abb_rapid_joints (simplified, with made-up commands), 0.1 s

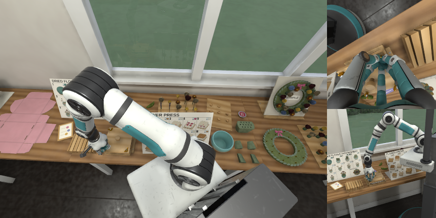R joints -37 49 105 -1 26 63, 465 301 79, 0 -1 -100, 90 -43 1, 2, tips 0 -15 145, 6 -4 145, 3 2 144, -5 7 149, -10 -5 145. Torso joints 807. Base. Camera 4 151 943, 49 -30 -82, -52 -86 0
MoveAbsJ [-36.8,48.7,105.3,-0.9,25.9,63.1], v10, fine, tool0;
g_MoveTo 1.8;
Set_thumb [0.0,-14.8,145.3];
Set_index [6.4,-3.7,145.1];
Set_middle [2.9,2.4,144.1];
Set_ring [-4.8,6.7,149.0];
Set_little [-9.9,-5.1,144.5];
Set_torso [807.0];
Set_base [0.0,0.0,0.0];

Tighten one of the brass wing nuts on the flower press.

MoveAbsJ [-36.8,49.0,105.1,-0.8,25.8,63.9], v20, fine, tool0;
g_MoveTo 17.8;
Set_thumb [0.0,4.0,133.6];
Set_index [-19.3,6.3,123.7];
Set_middle [-13.4,-18.0,123.2];
Set_ring [14.6,-21.4,122.7];
Set_little [12.4,4.7,126.4];
Set_base [0.0,-0.1,0.0];
